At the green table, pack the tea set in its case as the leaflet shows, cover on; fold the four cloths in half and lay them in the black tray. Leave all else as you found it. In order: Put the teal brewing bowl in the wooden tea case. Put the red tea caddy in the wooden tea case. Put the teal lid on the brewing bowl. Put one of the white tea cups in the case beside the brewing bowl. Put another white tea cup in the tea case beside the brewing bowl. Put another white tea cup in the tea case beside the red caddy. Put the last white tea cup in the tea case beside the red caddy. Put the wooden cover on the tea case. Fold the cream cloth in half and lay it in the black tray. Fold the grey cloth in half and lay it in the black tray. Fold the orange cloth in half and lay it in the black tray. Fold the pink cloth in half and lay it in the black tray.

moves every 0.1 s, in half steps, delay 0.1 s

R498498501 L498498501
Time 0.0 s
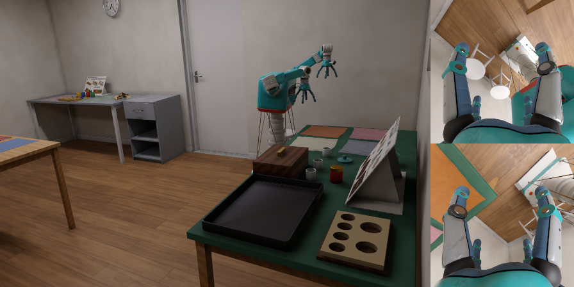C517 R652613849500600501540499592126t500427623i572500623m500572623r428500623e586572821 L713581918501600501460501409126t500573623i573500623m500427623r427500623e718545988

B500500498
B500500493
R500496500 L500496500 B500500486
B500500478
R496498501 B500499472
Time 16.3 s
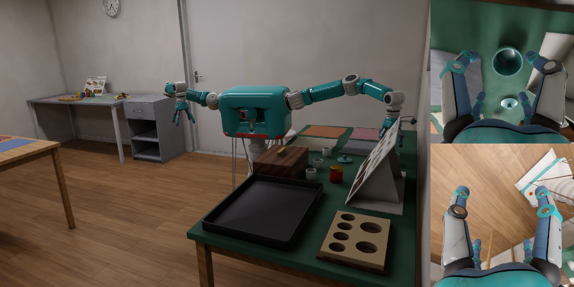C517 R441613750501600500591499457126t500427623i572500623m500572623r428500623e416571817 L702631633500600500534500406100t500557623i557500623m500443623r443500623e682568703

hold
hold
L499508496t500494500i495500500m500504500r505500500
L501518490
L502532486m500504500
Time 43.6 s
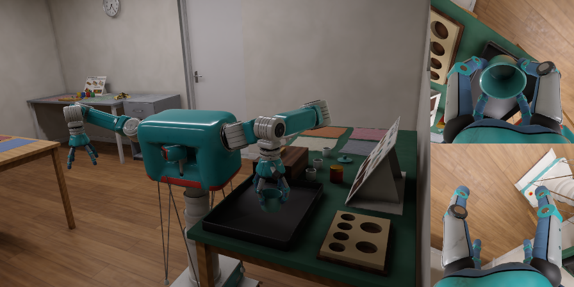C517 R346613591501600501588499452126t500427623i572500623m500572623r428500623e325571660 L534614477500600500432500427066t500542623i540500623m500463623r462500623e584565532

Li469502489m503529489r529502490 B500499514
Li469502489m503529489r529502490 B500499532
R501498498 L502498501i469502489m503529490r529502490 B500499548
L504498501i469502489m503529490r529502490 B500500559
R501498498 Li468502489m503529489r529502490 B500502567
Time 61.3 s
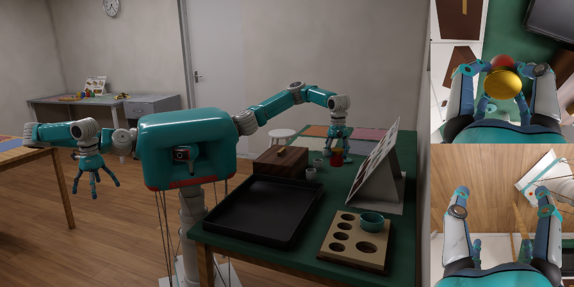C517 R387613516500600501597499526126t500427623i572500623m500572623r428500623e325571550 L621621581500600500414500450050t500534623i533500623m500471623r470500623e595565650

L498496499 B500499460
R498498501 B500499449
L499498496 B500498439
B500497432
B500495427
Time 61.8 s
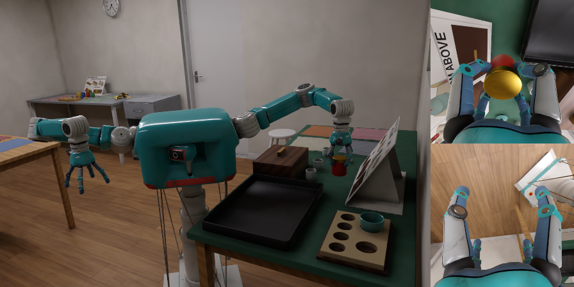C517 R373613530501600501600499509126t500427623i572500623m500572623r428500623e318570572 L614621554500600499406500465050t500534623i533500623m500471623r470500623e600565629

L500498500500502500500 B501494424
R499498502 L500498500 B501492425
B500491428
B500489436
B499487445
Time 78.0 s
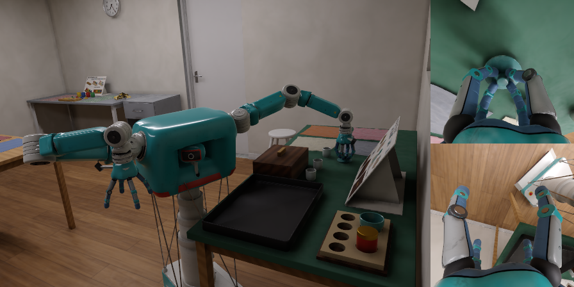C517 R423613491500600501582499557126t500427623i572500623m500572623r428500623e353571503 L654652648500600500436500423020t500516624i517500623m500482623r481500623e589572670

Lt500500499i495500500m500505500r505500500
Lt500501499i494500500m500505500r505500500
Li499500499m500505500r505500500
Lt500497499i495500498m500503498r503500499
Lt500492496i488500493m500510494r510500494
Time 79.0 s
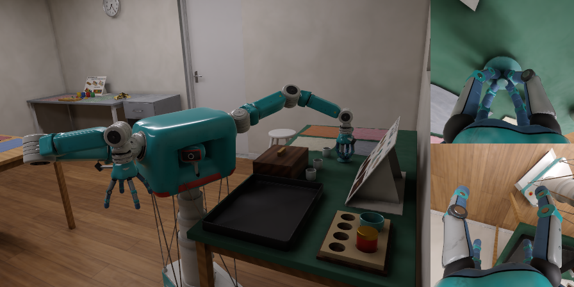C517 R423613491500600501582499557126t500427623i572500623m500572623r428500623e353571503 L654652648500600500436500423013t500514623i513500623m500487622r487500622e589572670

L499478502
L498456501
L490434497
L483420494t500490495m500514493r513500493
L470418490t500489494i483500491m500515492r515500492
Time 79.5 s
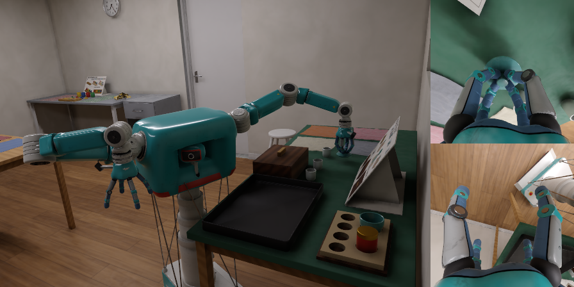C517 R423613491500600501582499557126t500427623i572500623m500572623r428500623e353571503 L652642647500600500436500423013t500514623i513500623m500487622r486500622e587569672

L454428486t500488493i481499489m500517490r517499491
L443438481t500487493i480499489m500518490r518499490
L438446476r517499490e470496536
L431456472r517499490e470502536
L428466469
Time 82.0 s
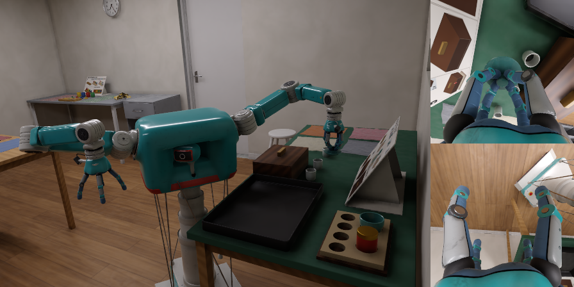C517 R394613507500600501594499533126t500427623i572500623m500572623r428500623e331570535 L620619590500600500417500444013t500513622i513500623m500487623r487500622e589565660

Li480498488m499518490r517498491 B496492422
L499498502i480498488m499518490r517498491 B497490426
Lt500486492i480498488m499518490r516498491 B497488431
Li480498488m499518490r516497491 B497487439
L501498502i480497488m499518490r516497491 B497486450
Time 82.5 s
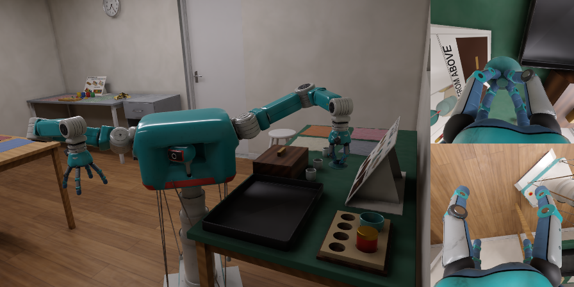C517 R370613530501600501600499506126t500427623i572500623m500572623r428500623e316570578 L610619547500600500405500469013t500513622i513500623m500487623r487500622e601565620

Li480497488m499518490r516497491 B497484463
R501498498 L499498502i480497488m499518490r516497491 B498483475
Li480497488m499518490r516497491
L501498502i480497488m499518490r516497491
R500498500 Li480497488m499518490r516497491
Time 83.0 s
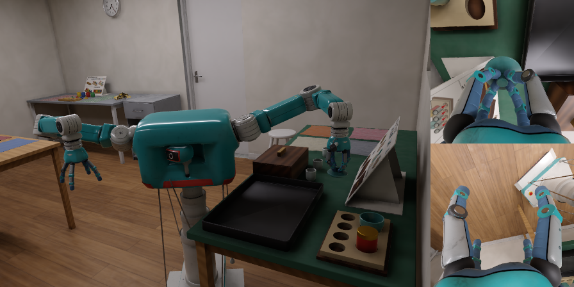C517 R365613537501600501600499498126t500427623i572500623m500572623r428500623e315570589 L606619535500600500403500476013t500513622i513500623m500487623r487500622e601565608

Li480497488m499518490r516497491
Li480497488m499518490r516497491
Li480497488m499518490r516497491
Li480497487m499518489r516497491
Li480497487m499518489r516497491
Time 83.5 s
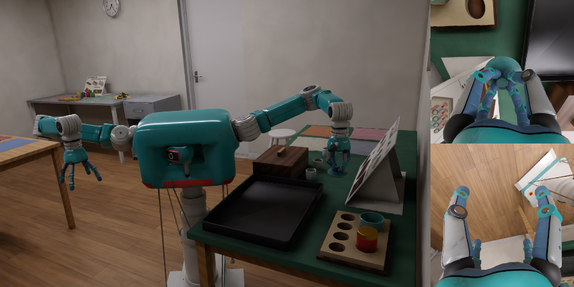C517 R365613537501600501600499498126t500427623i572500623m500572623r428500623e315571588 L606619536500600500403500476013t500513622i513500623m500487623r487500622e601565609

Li480497487m499518489r516497491
Li480497488m499518489r516497491
L498496499i480497488m499517490r516497491 B500500500
L494496482i480497488m499518490r516497492
L490498458i480497488m499518489r516497491
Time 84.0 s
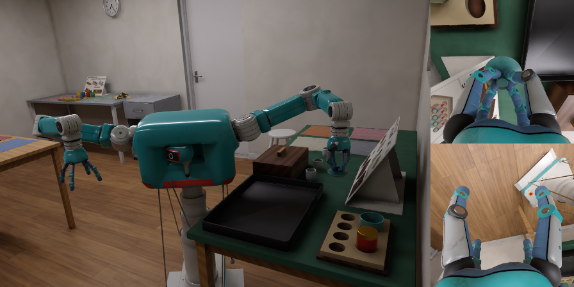C517 R365613536501600501600499498126t500427623i572500623m500572623r428500623e315571587 L606619535500600500403500476013t500513622i513500623m500487623r487500622e601565609

R499498504 L489498439i480497488m499518490r516497492
L489498425i480497488m499518489r516497491
L491502415500498500500i480497488m499518489r516497491
L497502415i480497488m499518489r516497491
R499496502 L505502417498498499500i481497488m499518489r516496491
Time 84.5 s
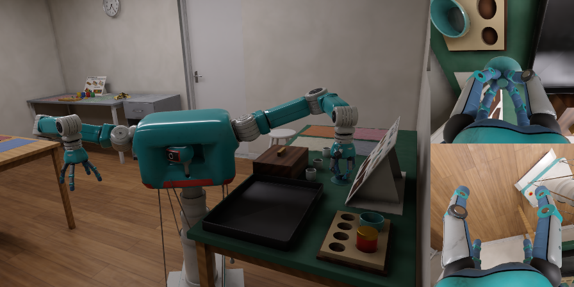C517 R365614536501600501600499498126t500427623i572500623m500572623r428500623e315570588 L603620513500600501403500475013t500513622i513500623m500487623r487500622e603566587

L513504419498498499500i481497488m499518490r516496492
L521508421i481497488m499518490r516496492
R499498502 L527514426i481497488m499517490r516496492
R499498502 L536524433i481496488m499518489r516496491e478518426
L542530443i481496488m499518489r516496491e474516431
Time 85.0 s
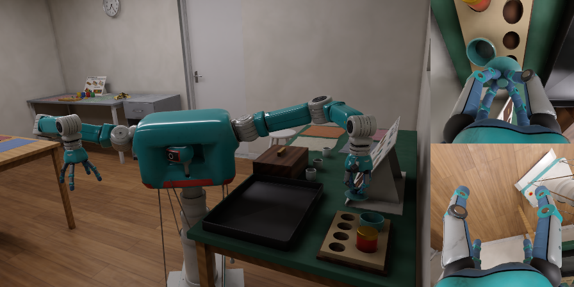C517 R365613537501600501600499498126t500427623i572500623m500572623r428500623e315570589 L609625492500600501403500474013t500513622i513500623m500487623r487500623e599570564

L538524458i481496488m499518489r516496491e479518447
R500498500 L530518473498498499500i481496489m499518490r516496492
L518508488i481496489m499517490r516496492
R502496501 L506500500i481496489m499517490r516496492
Li481496488m499518489r516496491
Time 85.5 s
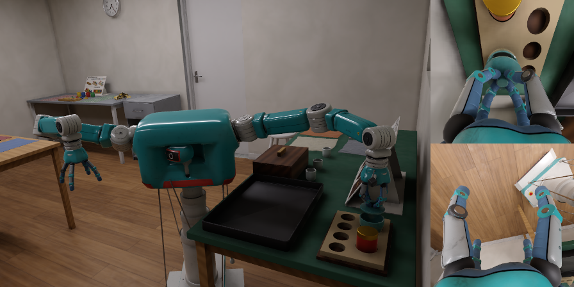C517 R365613537501600501600499498126t500427623i572500623m500572623r428500623e315570588 L615630485500600500404500474013t500513622i513500623m500487623r487500623e595574555

R499498502 Li481496488m498518489r516496491
Li481496488m498518489r516496491
Li481496489m498518490r515496492
L500500500i481496489m498518490r515496492
L500504500i481496489m498518490r515496492
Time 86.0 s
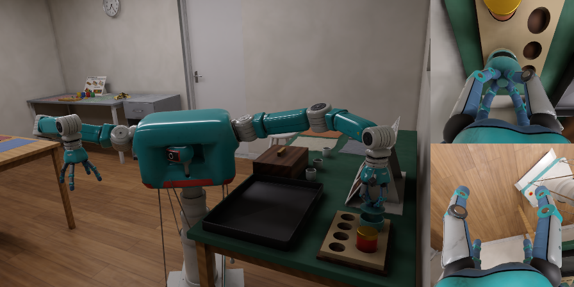C517 R365613537501600501600499498126t500427623i572500623m500572623r428500623e315571588 L615630485500600500404500474013t500513622i513500623m500487623r487500623e595574555

L498508499i481496489m498517490r515496492
L498512499i481496489m498517490r515496492
L500514500i481496489m498518490r515496492
L500514500i481496489m498518490r515496492
L500514500i481496489m498518490r515496492
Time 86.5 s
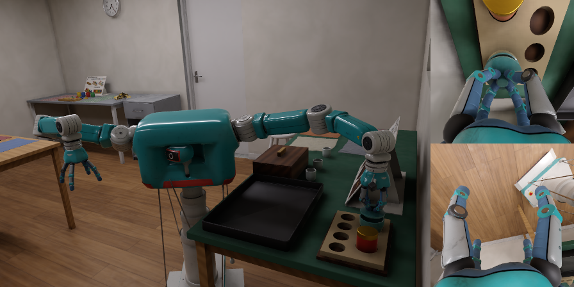C517 R365613537501600501600499498126t500427623i572500623m500572623r428500623e315571588 L615634484500600500404500474013t500513622i513500623m500487623r487500623e595575555

L499512502i481496489m498517490r515496492
L499510502i481496489m498517490r515496492
L499506502i481496489m498518490r515496492
L500502500i481496489m498518490r515496492
Li481496489m498518490r515496492
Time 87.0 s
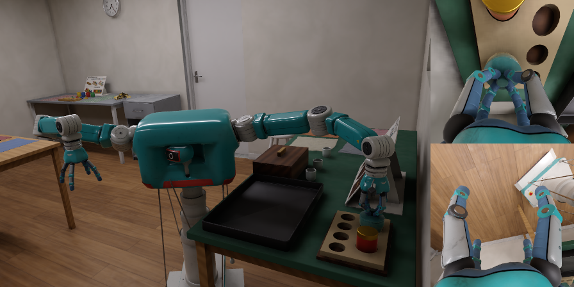C517 R365613537501600501600499498126t500427623i572500623m500572623r428500623e315571588 L615637484500600500404500474013t500513622i513500623m500487623r487500623e595577554

Li481496489m498517490r515496492
Li481496489m498517490r515495492
Li481496489m498518490r515495492
Li481496489m498518490r515495492
L499498502i481496489m498518490r515495492
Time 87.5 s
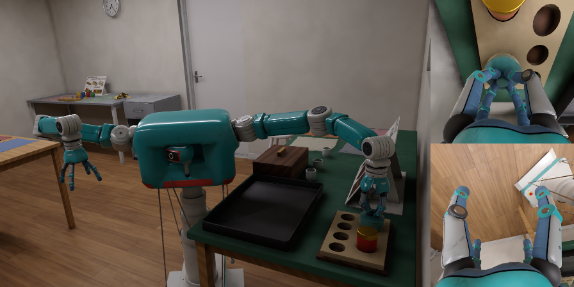C517 R365613537501600501600499498126t500427623i572500623m500572623r428500623e315571588 L615637484500600500404500474013t500513622i513500623m500487623r487500623e595577554

L499502502i481495489m498517490r515495492
Li481495489m498517490r515495492
L499500502i481495489m498517491r516495492
Li481495489m498516491r515495492
Li481495489m498516491r515495492
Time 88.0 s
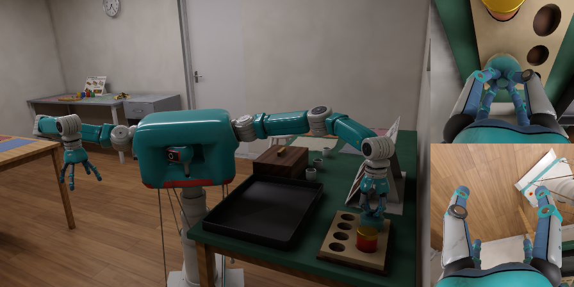C517 R365613537501600501600499498126t500427623i572500623m500572623r428500623e315571588 L615638484500600500404500474013t500513622i513500623m500487623r487500623e595577554

Li481495489m498516491r515495492
Lt500493496i490497495m499509496r508497496
Lt500501500i499500500m500501500r501500500
Lt500502500i501500500m500499500r499500500
Lt500502500i503500500m500497500r497500500
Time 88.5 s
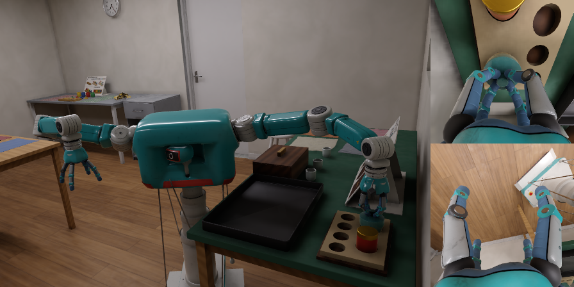C517 R365613537501600501600499498126t500427623i572500623m500572623r428500623e315571588 L615638484500600500404500474015t500515623i514500623m500487623r486500623e595577554

Lt500503500i504500500m500496500r496500500
Lt500507500i510500500m500490500r492500500
Lt500507500i512500500m500488500r489500500
Lt500506500i511500500m500488500r489500500
Li504500500m500494500r492500500
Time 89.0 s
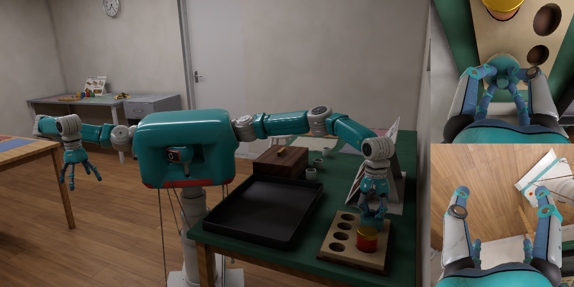C517 R365613537501600501600499498126t500427623i572500623m500572623r428500623e315571588 L615638484500600500404500474032t500523623i523500623m500477623r477500623e595577554

Lm500499500r499500500
Li498500500m500502500
Lr503500500
Li499500500
hold
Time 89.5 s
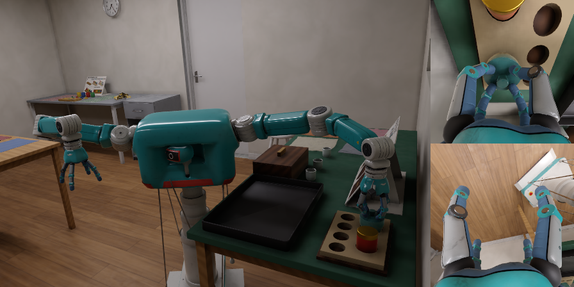C517 R365613537501600501600499498126t500427623i572500623m500572623r428500623e315571588 L615638484500600500404500474037t500525623i525500623m500475623r474500623e595577554

hold
L499474502t500509500i509500500m500491500r491500500
L496450507500502500500t500518500i518500500m500482500r482500500
L489442528500510500500t500518500i519500500m500482500r481500500
L480444553500516500500i513500500m500487500r487500500
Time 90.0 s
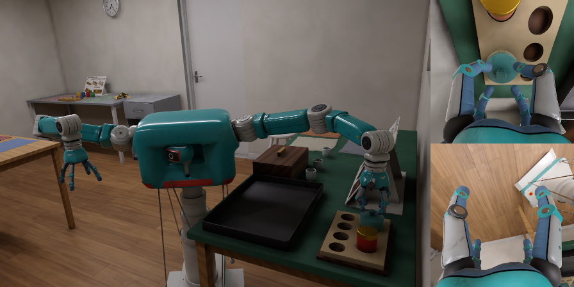C517 R365613537501600501600499498126t500427623i572500623m500572623r428500623e315571588 L614630487500600500403500477065t500540623i538500623m500462623r462500623e596573558

L478458577500518500500
L478474591500518500500
L479488598500518500500
L482492601500520500500
L486494602502520501500
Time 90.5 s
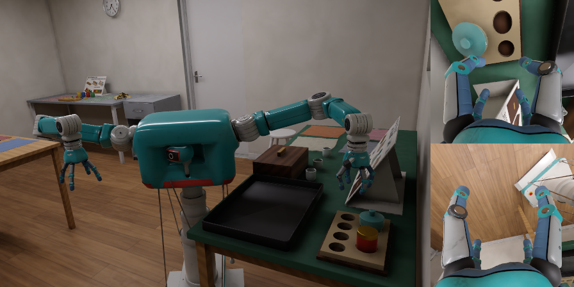C517 R365613537501600501600499498126t500427623i572500623m500572623r428500623e315571588 L609623511501600499400501495076t500544623i544500623m500455623r456500623e603567585

L488498600501520502500
L491500599499522502500e493490597
L495500600500522500500e489496598
L499500601500520500500
L502502598502520501500
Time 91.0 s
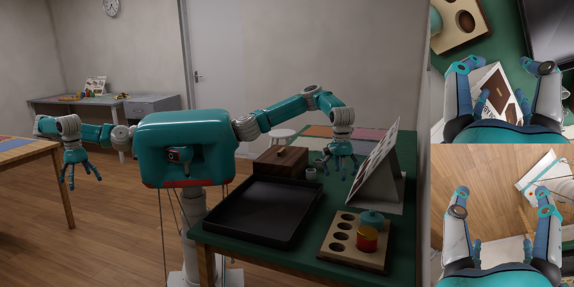C517 R365613537501600501600499498126t500427623i572500623m500572623r428500623e315571588 L607623536501600499401501513076t500544623i544500623m500455623r456500623e602564607

L504502580502516501500
L504500557500512500500
L503500528
L502498509
hold
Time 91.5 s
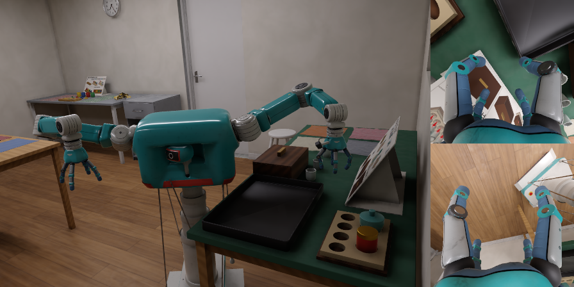C517 R365613537501600501600499498126t500427623i572500623m500572623r428500623e315570588 L608624552500600500403500524076t500544623i544500623m500455623r456500623e596563624

L500498500
hold
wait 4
B500500503
B500500513
B501500528
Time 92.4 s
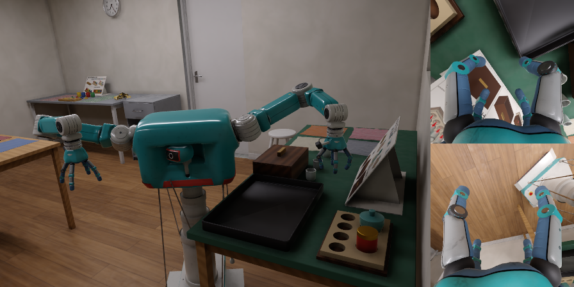C517 R365613537501600501600499498126t500427623i572500623m500572623r428500623e315570588 L608624552500600500403500524076t500544623i544500623m500455623r456500623e596563624

R502498501 L501498504 B501500543
L501500502 B501501555
B502502564
R500498500 B502503570
R502498499 B502504573
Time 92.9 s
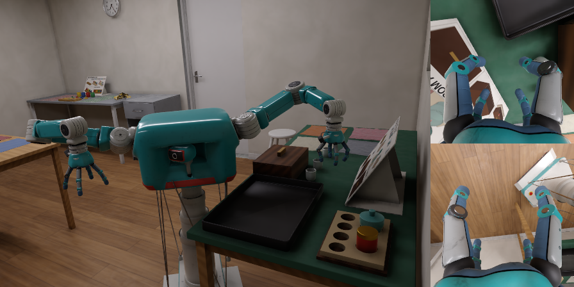C517 R377613522501600501599499514126t500427623i572500623m500572623r428500623e319571564 L614624576501600500400501508076t500544623i544500623m500455623r456500623e591563645

L499498502 B502506573
B502507569
B501509562
B501510552
B501512539
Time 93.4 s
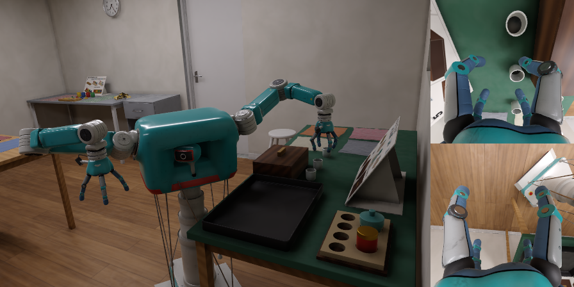C517 R401613502500600501592499539126t500427623i572500623m500572623r428500623e334571527 L616624616500600500402500482076t500544623i544500623m500455623r456500623e576563677

R500498500 L501498498 B500513525
B499513510
R495498503 L499496498
hold
hold
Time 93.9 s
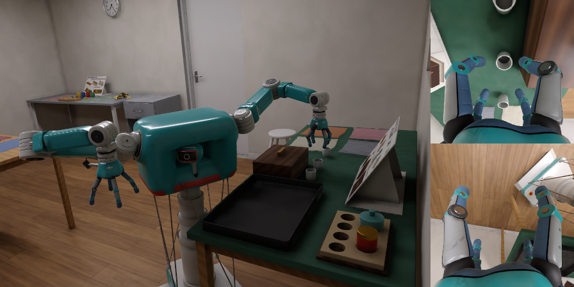C517 R410614497500600501589499546126t500427623i572500623m500572623r428500623e341571517 L615624627501600500403500474076t500544623i544500623m500455623r456500623e570563685

hold
hold
hold
L499504502 B500500500
L499512504
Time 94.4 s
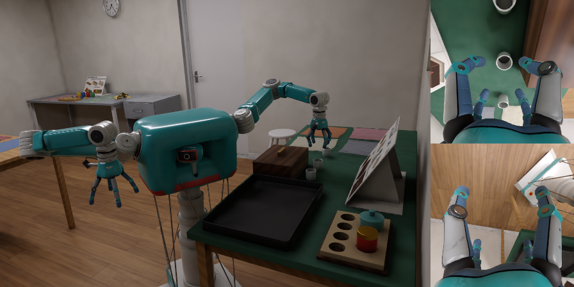C517 R410613497500600501589499546126t500427623i572500623m500572623r428500623e341571517 L615624627501600500403500474076t500544623i544500623m500455623r456500623e570563684

L500522506
L497526510
L497526510
L498526506
L498528506
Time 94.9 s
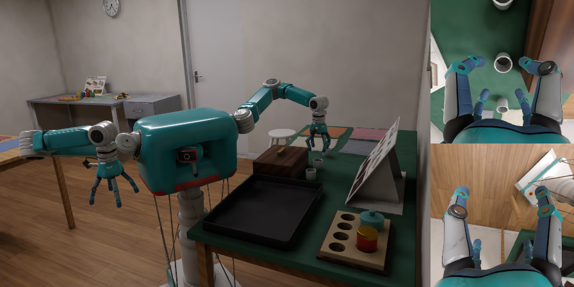C517 R410613497500600501589499546126t500427623i572500623m500572623r428500623e341571517 L615630629500600500403500474076t500544623i544500623m500455623r456500623e570563685

L499528504
L501528502
L502528501
L500528500
L498528499
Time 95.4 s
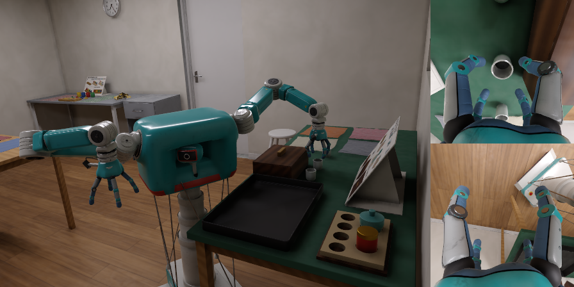C517 R410614497500600501589499546126t500427623i572500623m500572623r428500623e341571517 L615639629500600500403500474076t500544623i544500623m500455623r456500623e571563684

L500528500
L499528502e510508494
L499522502
L500514500
L500506500
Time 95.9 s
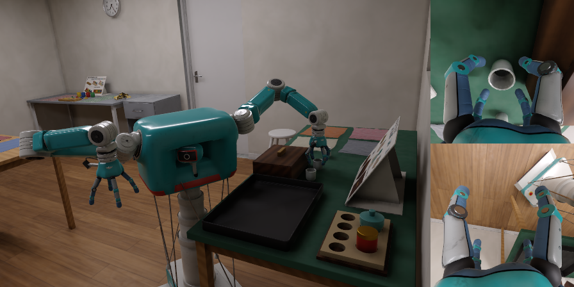C517 R410614497500600501589499546126t500427623i572500623m500572623r428500623e341571517 L615647630500600500403500474076t500544623i544500623m500455623r456500623e573564682

hold
hold
Lt500496500i496500500m500504500r504500500
Lt500495500i495500500m500505500r505500500
Lt500495500i495500500m500505500r505500500
Lt500495500i495500500m500505500r505500500
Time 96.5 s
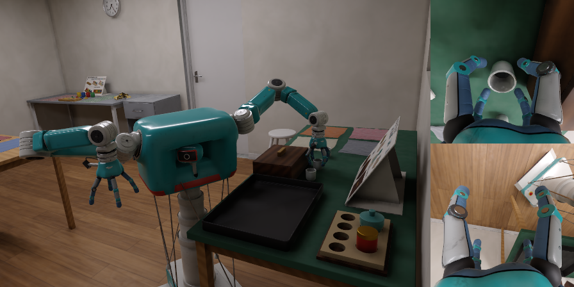C517 R410613497500600501589499546126t500427623i572500623m500572623r428500623e341571517 L615648629500600500403500474069t500541623i541500623m500459623r459500623e574564682

Lt500495500i495500500m500505500r505500500
Lt500495500i495500500m500505500r505500500
Lt500495500i495500500m500505500r505500500
Lt500495500i495500500m500505500r505500500
Lt500495500i495500500m500505500r505500500
